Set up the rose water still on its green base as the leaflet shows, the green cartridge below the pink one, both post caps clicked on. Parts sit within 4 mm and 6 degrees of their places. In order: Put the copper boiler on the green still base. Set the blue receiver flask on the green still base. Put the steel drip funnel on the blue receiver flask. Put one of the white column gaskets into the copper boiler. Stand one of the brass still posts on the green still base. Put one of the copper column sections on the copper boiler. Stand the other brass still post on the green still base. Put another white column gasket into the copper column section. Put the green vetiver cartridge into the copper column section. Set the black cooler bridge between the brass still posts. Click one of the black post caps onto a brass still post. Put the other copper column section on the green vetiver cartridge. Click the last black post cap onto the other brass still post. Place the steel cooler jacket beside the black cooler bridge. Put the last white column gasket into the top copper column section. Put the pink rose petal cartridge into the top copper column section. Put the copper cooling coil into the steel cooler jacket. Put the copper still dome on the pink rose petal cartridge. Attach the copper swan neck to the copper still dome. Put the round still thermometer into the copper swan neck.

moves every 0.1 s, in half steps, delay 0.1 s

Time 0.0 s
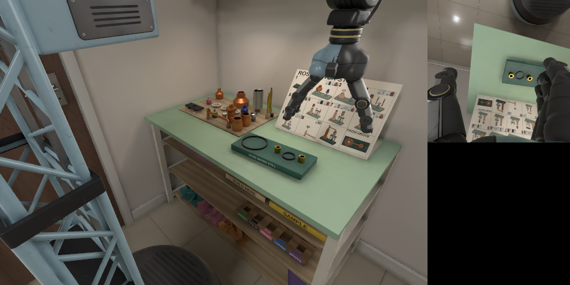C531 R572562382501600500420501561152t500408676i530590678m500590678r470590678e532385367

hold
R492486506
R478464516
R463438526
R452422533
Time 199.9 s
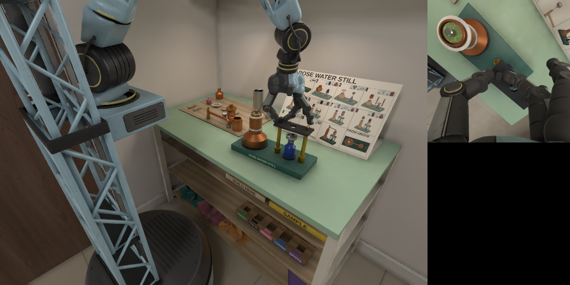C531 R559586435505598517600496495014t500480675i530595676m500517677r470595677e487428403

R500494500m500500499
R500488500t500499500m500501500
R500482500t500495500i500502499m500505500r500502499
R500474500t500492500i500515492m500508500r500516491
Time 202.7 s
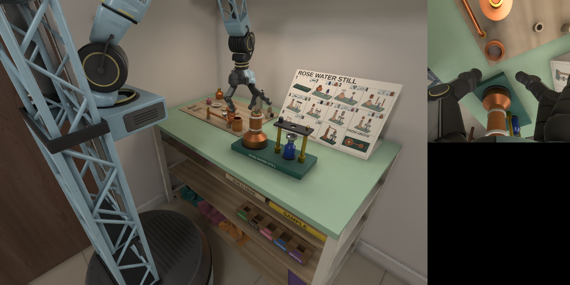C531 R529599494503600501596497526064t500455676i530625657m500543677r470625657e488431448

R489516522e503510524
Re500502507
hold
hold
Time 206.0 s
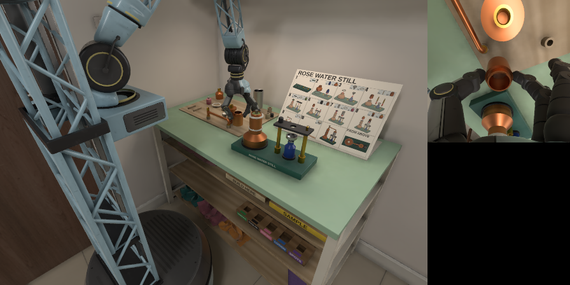C531 R526610499503600501596497528047t500464676i530597675m500534678r470598675e492437459

R503488492502498501500
R506468477
R513442460
R517426448
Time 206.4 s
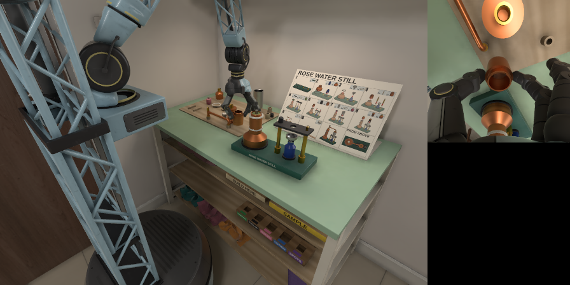C531 R526608498503600501596497529047t500464676i530595676m500534678r470597676e492436455

R520416441
R523410433
R524406431
R526408430
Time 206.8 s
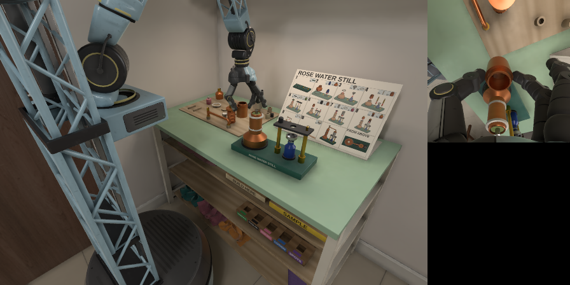C531 R530592486503600502596497529047t500464676i530594676m500534678r470597676e483426440

R525412427e440460433
R527418421e443466439
R529432415500500500500e450474450
R528454412e465484460
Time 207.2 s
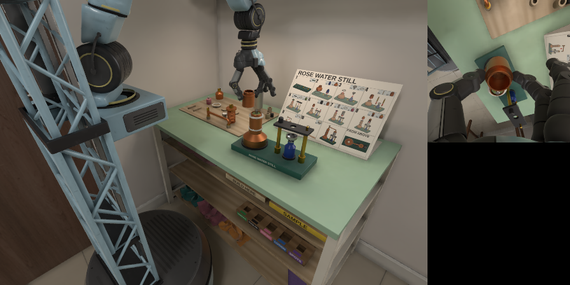C531 R535574471503600502596497529047t500464676i530594676m500534678r470597676e471417427

R525478417e482492467
R522494427e496498475
R516500450e502500484
R507500476e501502491
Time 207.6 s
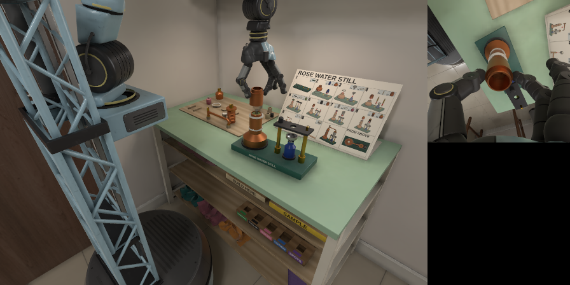C531 R540568454503600502596496529047t500464676i530594676m500534678r470597676e466415419

hold
hold
hold
R496510512498500499500
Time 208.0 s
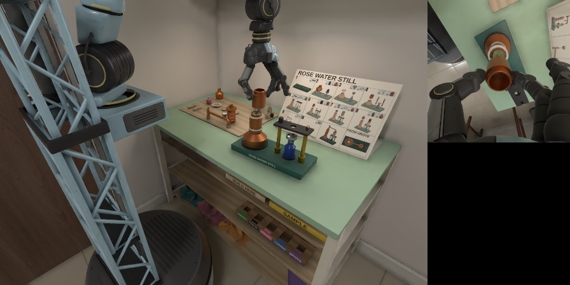C531 R541568451503600502596497529047t500464676i530594676m500534678r470597676e466415418

R492520521
R492524521498500499500
R496522512
R498518503
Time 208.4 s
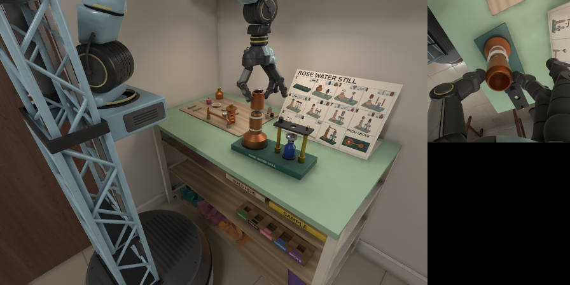C531 R540571454504600501596496529047t500464676i530594676m500534678r470597676e468416420

R499516502
R499514502
R500514500
R500514500
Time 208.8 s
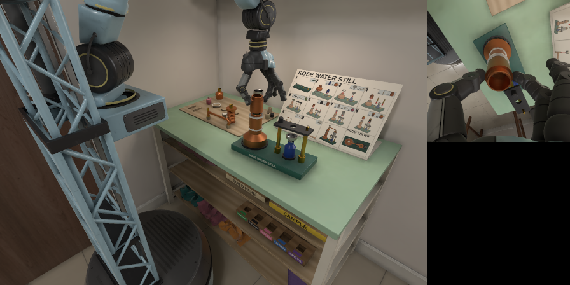C531 R540575455504600501596496529047t500464676i530594676m500534678r470597676e471417421

R500514500
R500514500
R500514500
hold
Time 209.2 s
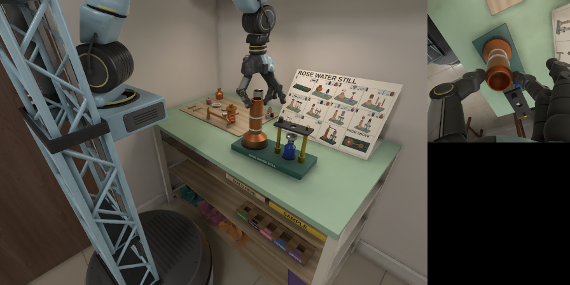C531 R540578455504600501596496529047t500464676i530594676m500534678r470597676e473418421

hold
hold
Rt500507499m500489498
R499498502t500502499m500496499
Rt500499500m500501500
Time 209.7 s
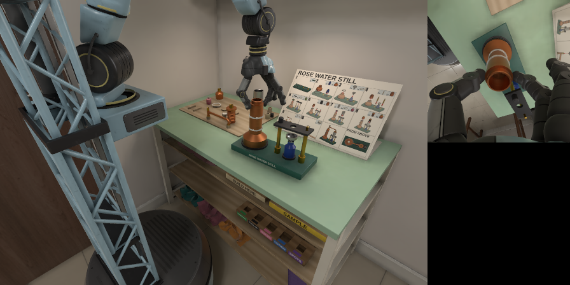C531 R540579455504600501596496529047t500464676i530594676m500534678r470597676e474419421

R500498500
R500494500t500499500
R500490500t500499500m500501500
R500484500t500497500m500503500
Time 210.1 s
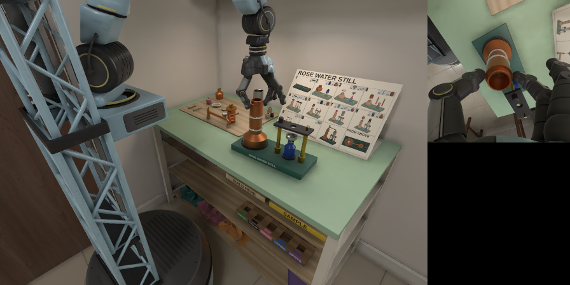C531 R540578455504600501596496529050t500462676i530594676m500536678r470597676e473419421

R500478500t500492500i500510495m500507500r500509495
R500470500i500517491m500507500r500516490
R500462500i500517491r500516490
R500454500i500519487r500516489
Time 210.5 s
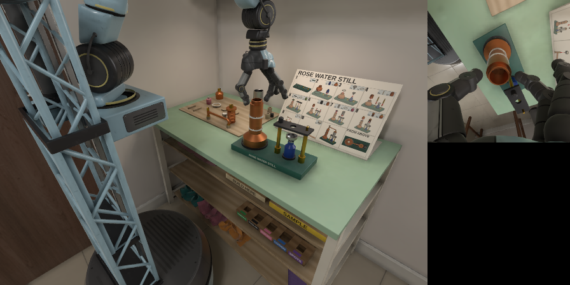C531 R540573455504600501596496529063t500456676i530606671m500542678r470607670e470417421

R500454500i500514490r500513490
R500470500i500511491r500510492
R500488500i500506495r500506495
hold
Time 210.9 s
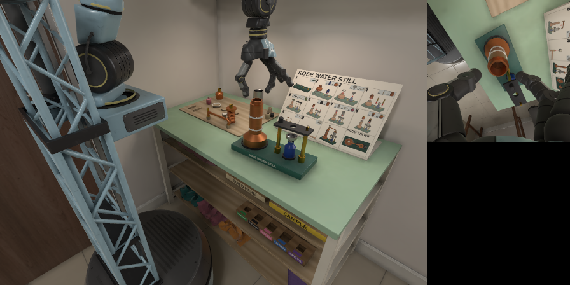C531 R540566455504600501596496529065t500455676i530622659m500543678r470622659e463414421

hold
Ri500501499
hold
hold
R501500498
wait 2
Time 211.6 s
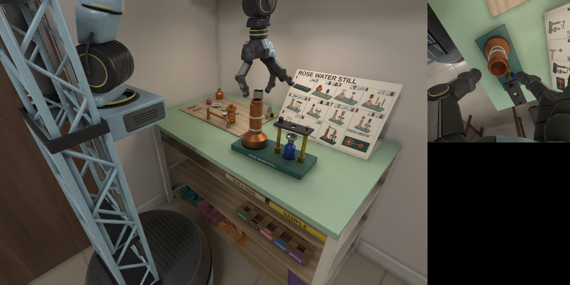C531 R540566455504600501596496529066t500455676i530624657m500543678r470624657e463414420

hold
R504498525500496500500t500502500m500498500
R512496553500490500500t500505500m500495500
R519500577500478500500t500509500m500492500
